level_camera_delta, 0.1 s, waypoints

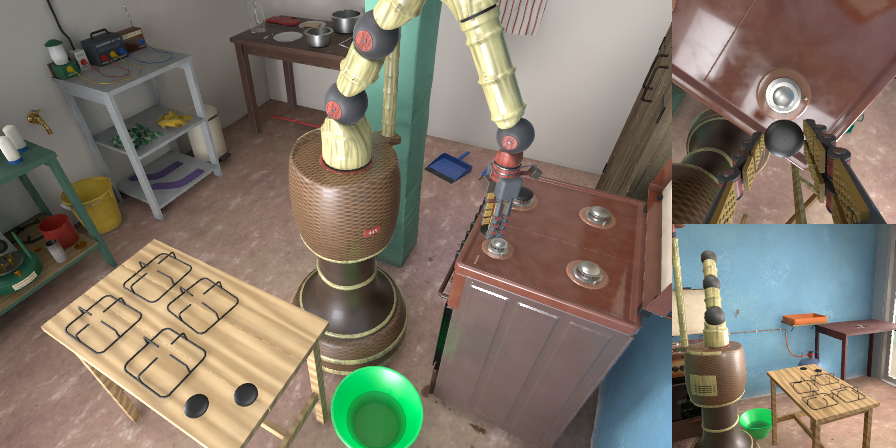R 394 769 852, 0 100 0, 15 0 -99, 46. Base. Camera 1658, -3 66 75, 100 4 0

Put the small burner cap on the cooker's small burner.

R527520503500500500496 B500500500
